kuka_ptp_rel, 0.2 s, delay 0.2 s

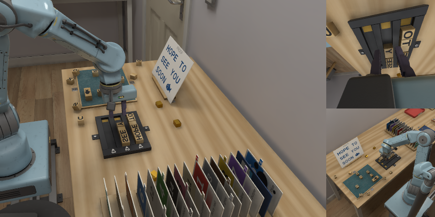R joints 65 21 72 128 -46 58 -82, 411 -43 51, 1 -5 -100, 100 5 1, 30. Torso joints 373. Camera 302 -829 632, 27 77 -58, 95 -30 5

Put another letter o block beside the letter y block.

PTP_REL {A1 -6.24, A2 -1.81, A3 2.66, A4 1.84, A5 0.59, A6 -1.12, A7 1.76}
GRIP(34.1)
